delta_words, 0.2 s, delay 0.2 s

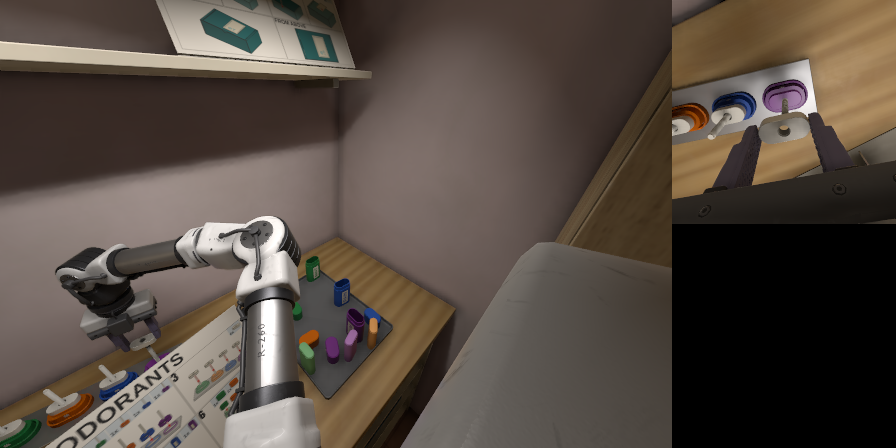R -470 514 325, -1 100 1, 82 0 57, 49. Base. Head -42 31. Camera 651, 0 51 86, 100 0 0

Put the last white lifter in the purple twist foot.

R right 1 down 11 away 1 close 4 B500500500
